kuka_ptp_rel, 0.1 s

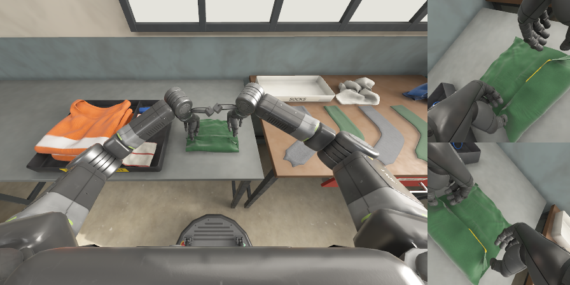R joints 64 28 -66 95 50 -86 45, 504 -87 60, -27 -6 -96, 94 21 -27, 28, tips 15 25 124, 21 69 126, 4 69 125, -12 69 122, -28 71 109. L joints 56 24 -56 93 45 -92 40, 497 94 39, -32 7 -94, -92 19 33, 24, tips 15 -27 124, 21 -66 125, 4 -66 125, -13 -67 122, -28 -68 110. Torso joints 282. Base. Head 0 52. Camera 92 0 561, 57 0 -82, 0 -100 0

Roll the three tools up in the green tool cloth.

R: PTP_REL {A1 0.03, A2 0.37, A3 0.20, A4 0.49, A5 -0.02, A6 0.39, A7 -0.41}
R: GRIP(28.5)
L: PTP_REL {A1 0.13, A2 0.36, A3 0.28, A4 0.82, A5 -0.14, A6 0.09, A7 0.08}
L: GRIP(24.0)
